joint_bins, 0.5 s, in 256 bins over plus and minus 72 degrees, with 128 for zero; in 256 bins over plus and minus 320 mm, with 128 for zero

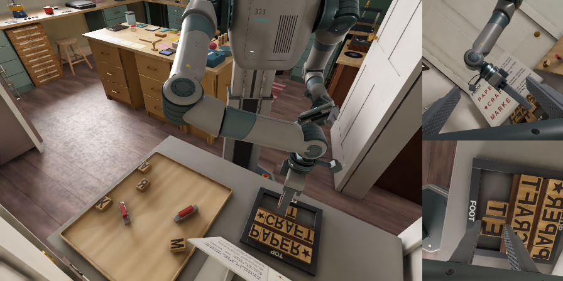R joints 73 11 -98 92 -107 80 19, 551 33 907, 0 0 -100, 90 -43 0, 44. L joints -42 13 -4 137 111 -21 36, 360 129 1059, 83 -54 15, -32 -67 -67, 128. Torso joints 848. Base. Camera 968 -223 1530, -75 1 -66, 0 100 2

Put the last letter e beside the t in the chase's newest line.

125 128 126 125 125 125 126 68 128 128 128 128 128 128 128 255 128 128 128 128
